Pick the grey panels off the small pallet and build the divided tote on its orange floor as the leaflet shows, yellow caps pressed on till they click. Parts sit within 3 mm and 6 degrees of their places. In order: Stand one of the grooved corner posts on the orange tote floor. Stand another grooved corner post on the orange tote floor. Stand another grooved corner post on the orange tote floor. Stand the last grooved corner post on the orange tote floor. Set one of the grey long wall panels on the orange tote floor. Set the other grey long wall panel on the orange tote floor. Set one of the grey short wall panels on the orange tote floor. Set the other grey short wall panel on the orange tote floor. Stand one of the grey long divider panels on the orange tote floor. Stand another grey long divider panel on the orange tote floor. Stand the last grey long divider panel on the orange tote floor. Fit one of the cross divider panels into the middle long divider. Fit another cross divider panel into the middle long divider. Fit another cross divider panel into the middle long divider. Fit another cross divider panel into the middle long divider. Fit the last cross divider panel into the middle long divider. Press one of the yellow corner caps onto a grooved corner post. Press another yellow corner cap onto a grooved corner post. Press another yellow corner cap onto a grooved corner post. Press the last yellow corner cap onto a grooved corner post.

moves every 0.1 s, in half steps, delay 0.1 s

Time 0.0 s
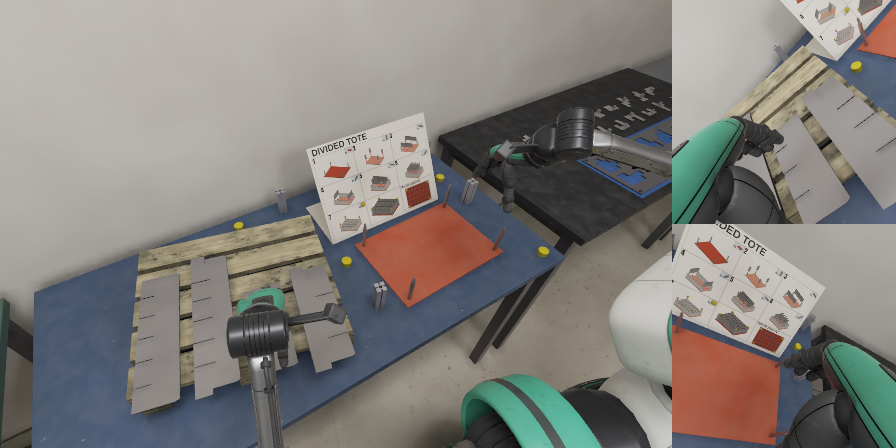C547 R582626396499600501476499597096t515488623i521606624m504606625r487607622l472604602e670606366 L473651328500600499523499403096t515512623i521394624m504394625r487393622l472396602e492658243

hold
B502500500
B507501500
B514503501
B521504501
B527505502
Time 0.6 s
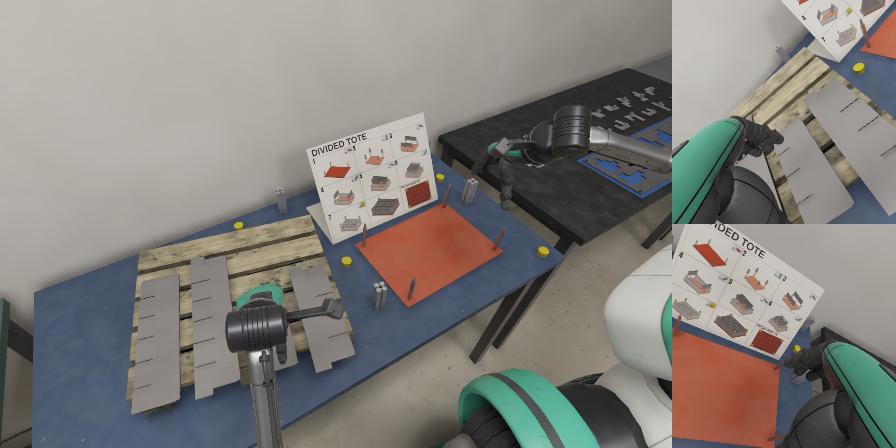C547 R581626398499600501476499597096t515488623i521606624m504606625r487607622l472604602e669605368 L472650331500600500523500403096t515512623i521394624m504394625r487393622l472396602e491658245

B532506502
B536507502
B540507502
B542507503
B542507503
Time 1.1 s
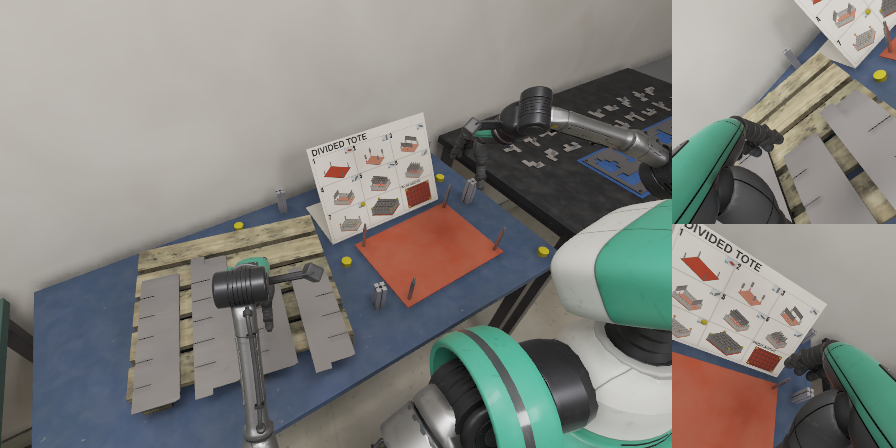C547 R572626415499600501475499597096t515488623i521606624m504606625r487607622l472604602e661606384 L464650347500600500523500403096t515512623i521394624m504394625r487393622l472396602e484658260

B541507502
L501498498 B539507502
B536507502
B531506502
B525504502
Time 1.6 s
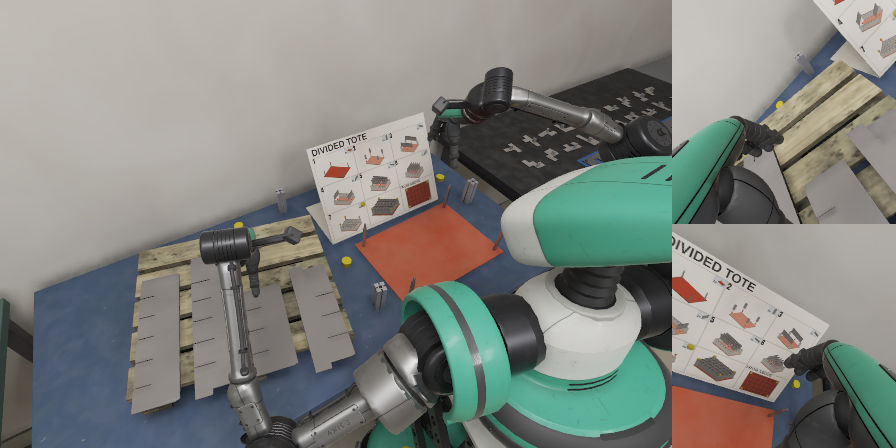C547 R563626434500600500475499597096t515488623i521606624m504606625r487607622l472604602e652606404 L455651365500600499524499403096t515512623i521394624m504394625r487393622l472396602e476658278

B519503501
B512502500
hold
hold
R503496495
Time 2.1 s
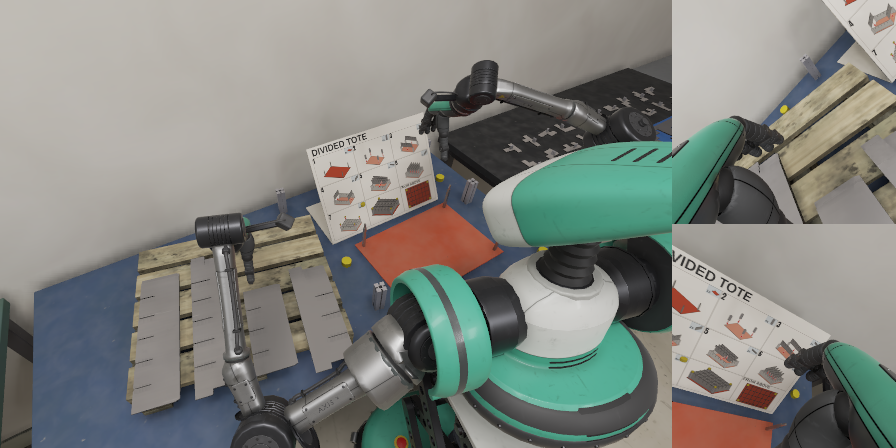C547 R559627441500600500474500597096t515488623i521606624m504606625r487607622l472604602e648606412 L452651371500600499524499403096t515512623i521394624m504394625r487393622l472396602e472658286

hold
hold
hold
hold
hold
